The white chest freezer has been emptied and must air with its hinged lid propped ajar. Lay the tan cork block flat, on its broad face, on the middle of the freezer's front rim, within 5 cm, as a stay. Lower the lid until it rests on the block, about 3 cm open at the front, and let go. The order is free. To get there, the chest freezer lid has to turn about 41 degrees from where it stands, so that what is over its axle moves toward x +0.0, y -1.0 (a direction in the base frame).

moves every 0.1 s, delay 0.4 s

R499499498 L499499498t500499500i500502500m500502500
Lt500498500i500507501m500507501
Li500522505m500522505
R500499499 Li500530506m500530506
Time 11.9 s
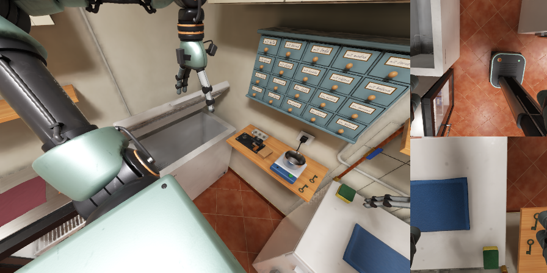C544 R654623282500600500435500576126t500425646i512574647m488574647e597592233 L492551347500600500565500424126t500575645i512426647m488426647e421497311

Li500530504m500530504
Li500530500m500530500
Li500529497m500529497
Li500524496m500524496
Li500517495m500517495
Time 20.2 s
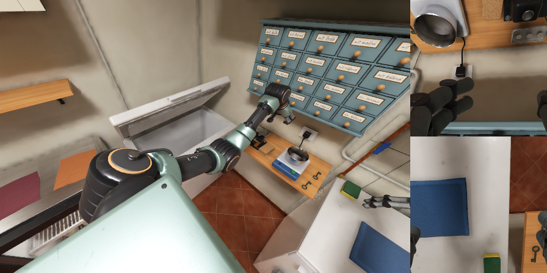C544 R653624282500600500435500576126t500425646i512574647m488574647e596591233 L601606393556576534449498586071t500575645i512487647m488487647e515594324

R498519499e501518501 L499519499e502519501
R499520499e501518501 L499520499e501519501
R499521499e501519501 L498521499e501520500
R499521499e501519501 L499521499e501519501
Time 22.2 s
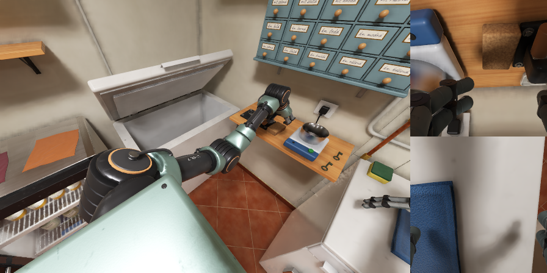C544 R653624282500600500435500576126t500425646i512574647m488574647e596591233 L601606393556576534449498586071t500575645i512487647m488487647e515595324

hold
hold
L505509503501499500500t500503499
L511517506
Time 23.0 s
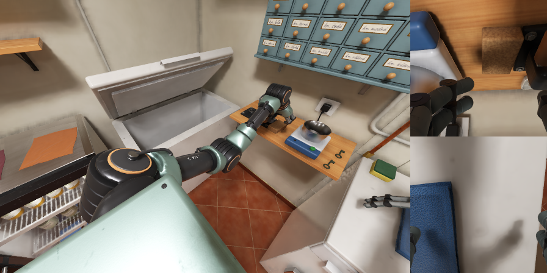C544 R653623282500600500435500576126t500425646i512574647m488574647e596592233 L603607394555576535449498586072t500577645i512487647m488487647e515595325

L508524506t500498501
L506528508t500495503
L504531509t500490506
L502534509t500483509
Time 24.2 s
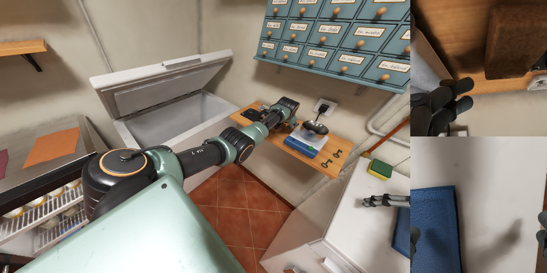C543 R654623284500600501435500576126t500425646i512574647m488574647e598591238 L616618403552572547444488582089t500593635i512487647m488487647e525582329

R501503506 L501505507499500500500
hold
R500500504
hold
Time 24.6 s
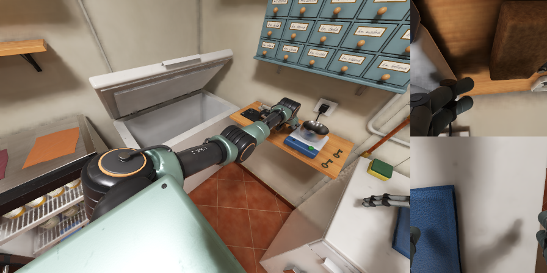C543 R654623284500600501435500576126t500425646i512574647m488574647e597591237 L618619402553572546444489582095t500599631i512487647m488487647e525581328

L496492494
R498499494 L497496494t500488505i500494500m500494500
R500501499 Lt500492503
R500500502
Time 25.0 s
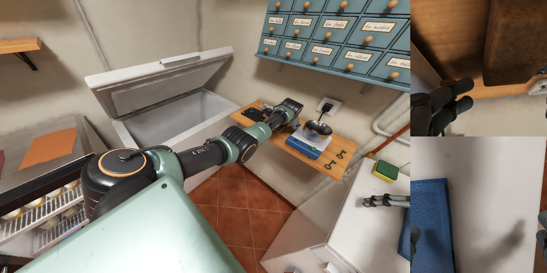C544 R653623282500600499435500576126t500425646i512574647m488574647e596591232 L617621401551572547443487581080t500584641i512487647m488487647e524580322

R498499503 Lt500495501
L498498499t500493501
R498499499 Lt500493501
R499499498 L498498497t500494501
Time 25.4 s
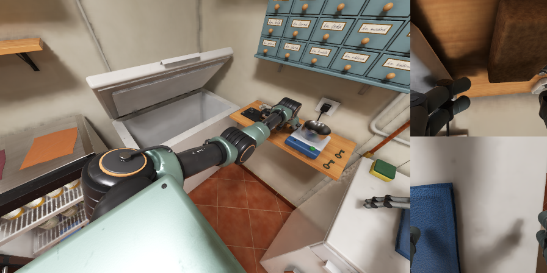C544 R654623282500600500435500576126t500425646i512574647m488574647e596592233 L617620401552572545444489582076t500576645i512482647m488482647e524581324

Lt500497500
hold
hold
hold
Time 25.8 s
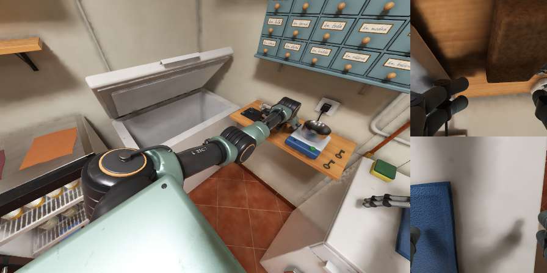C544 R653623282500600500435500576126t500425646i512574647m488574647e596592233 L617620401553572545444490582071t500569646i512481647m488481647e524581324

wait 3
L497499497
hold
L498499498
hold
hold
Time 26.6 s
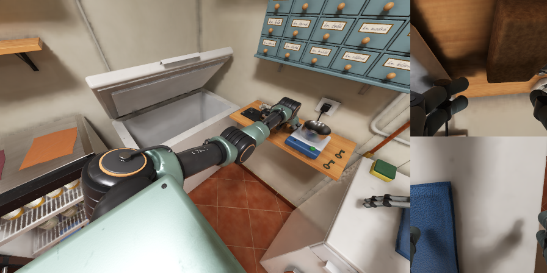C544 R653623282500600500435500576126t500425646i512574647m488574647e596592233 L617620401553572545444490582069t500567646i512481647m488481647e524581324

L497499499
L496500501499500499500
L495501503
L495501503499500499500
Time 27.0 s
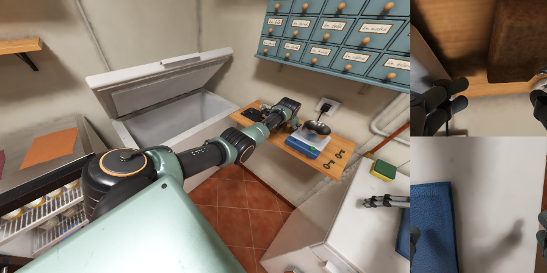C544 R653623282500600500435500576126t500425646i512574647m488574647e596592233 L617620401553572545444490582069t500567646i512481647m488481647e524582324

L495501502499501499500
L495501502499501498500
L495502503498500498500
L495502503
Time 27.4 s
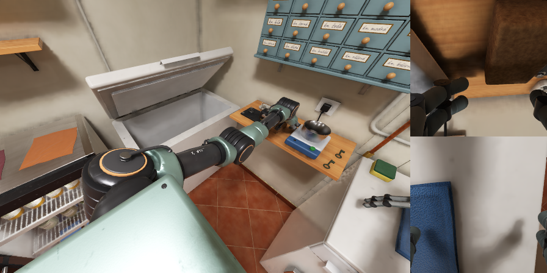C544 R653623282500600500435500576126t500425646i512574647m488574647e596592233 L616620402553572544444491582069t500567646i512481647m488481647e523582325

L496502502499500499500
L496503500499501499500
L496503500
L496504500
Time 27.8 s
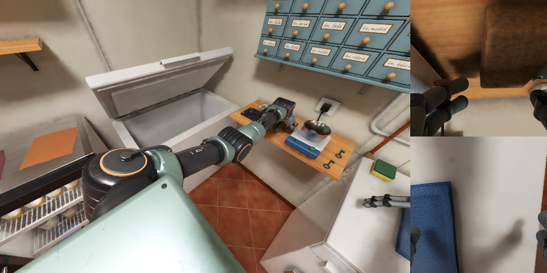C544 R653623282500600500435500576126t500425646i512574647m488574647e596592233 L615622404555572542444494583069t500567646i512481647m488481647e522582326

L497504499
L498504498
L498504498
L498504498
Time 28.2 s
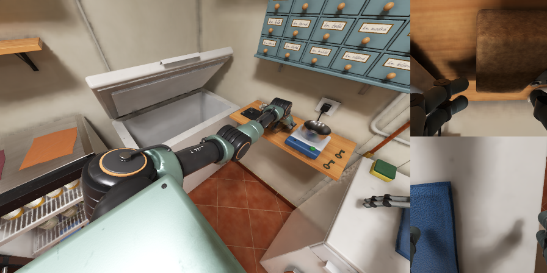C544 R653623282500600500435500576126t500425646i512574647m488574647e596592233 L614623404556572541445496583069t500567646i512481647m488481647e521582327

L498502498
hold
hold
Lt500490501
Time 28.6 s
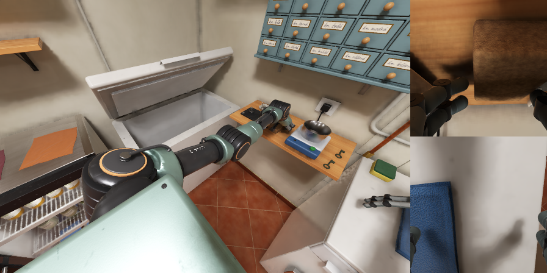C544 R653623282500600500435500576126t500425646i512574647m488574647e596592233 L614626404556572541445496583069t500567646i512481647m488481647e521582327

Lt500479504
Lt500479503
Lt500480501
Lt500479500m500501499
Lt500479499i500505498m500504498
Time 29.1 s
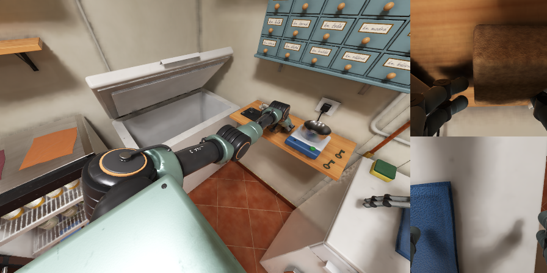C544 R653623282500600500435500576126t500425646i512574647m488574647e596592233 L614627404556572541445496583064t500563646i512481647m488481647e521582327

Lt500479499i500509497m500508497
Lt500479498i500513496m500513496
Lt500478498
hold
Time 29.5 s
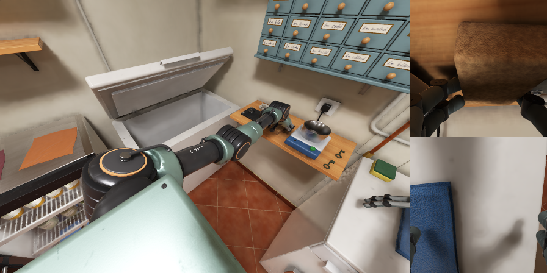C544 R653623282500600500435500576126t500425646i512574647m488574647e596592233 L614627405556572541445496583055t500549648i512476648m488476648e521582327

hold
L498486498
L498471498
L497455498500500499500
L494448498
L484448500
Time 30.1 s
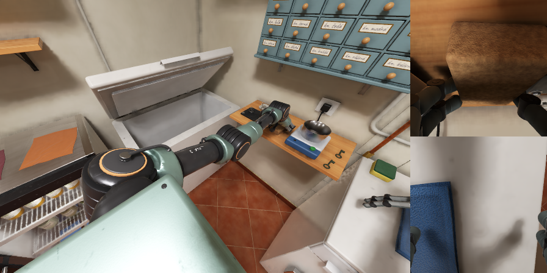C544 R653623282500600500435500576126t500425646i512574647m488574647e596592233 L614625404556572541445496583054t500545648i512474648m488474648e521582327

L474453503
L461468509
L452481516
L447493519500499500500
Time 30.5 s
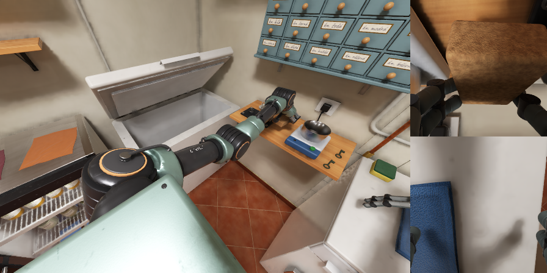C544 R653623282500600500435500576126t500425646i512574647m488574647e596592233 L612608404557572541445496583054t500545648i512474648m488474648e521582327

L446500519
L448505518500499500500
L447508519
L449511517500499500500
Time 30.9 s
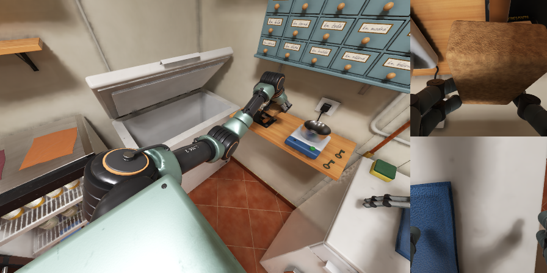C544 R653623282500600500435500576126t500425646i512574647m488574647e596592233 L595596409556572541444496583054t500545648i512474648m488474648e513587332

L449514516
L450516515500499500500
L449518515500498500500
L450519513
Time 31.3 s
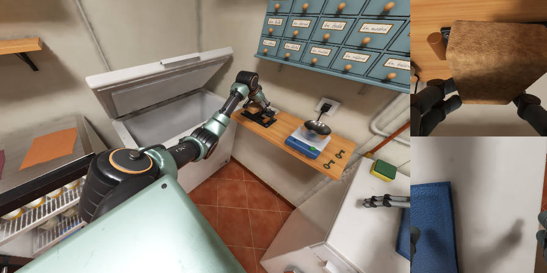C544 R653623282500600500435500576126t500425646i512574647m488574647e596592233 L572599417556571542443496582054t500545648i512474648m488474648e497595339

L449521513500499500500
L451520512500498500500
L450521511
L451522510500498500500
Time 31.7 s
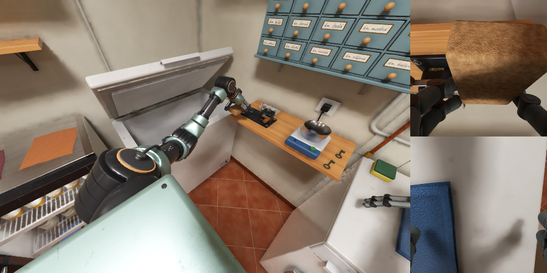C544 R653623282500600500435500576126t500425646i512574647m488574647e596592233 L551607424555571543441496581054t500545648i512474648m488474648e477599342

L450522509500498500500
L450523508500497501500
L450524508500497501500
L453526507500497500500
